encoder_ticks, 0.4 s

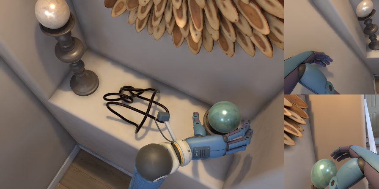R joints 42 24 31 131 -47 -97 56, 453 -756 361, 56 -66 -51, -58 -74 33, 116, tips 15 -27 139, 23 110 142, 6 111 142, -11 111 137. L joints 159 18 -126 98 118 -64 64, 633 -18 515, 0 0 -100, -100 0 0, 116, tips 15 27 139, 23 -111 142, 6 -111 142, -11 -111 137. Torso joints 357. Camera 270 -491 1045, 42 -11 -90, -28 -96 -2
2524,2316,2396,3539,1517,948,2680,116,15,-27,139,23,110,142,6,111,142,-11,111,137,3862,2253,619,3157,3391,1320,2775,116,15,27,139,23,-111,142,6,-111,142,-11,-111,137,357

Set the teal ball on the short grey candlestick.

2601,2283,2375,3600,1459,915,2564,116,15,-27,138,23,110,142,6,111,142,-11,111,137,3862,2253,619,3157,3391,1320,2774,116,15,27,139,23,-111,142,6,-111,142,-11,-111,137,357
